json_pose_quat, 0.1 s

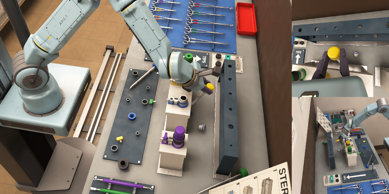R 692 50 166, 70 20 -69, 22 -97 -5, 28. Base. Camera 597 -623 917, -12 62 -77, 98 19 0
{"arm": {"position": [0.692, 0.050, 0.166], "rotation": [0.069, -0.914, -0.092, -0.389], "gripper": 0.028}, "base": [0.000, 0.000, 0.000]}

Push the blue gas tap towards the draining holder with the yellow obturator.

{"arm": {"position": [0.697, 0.050, 0.166], "gripper": 0.000}}
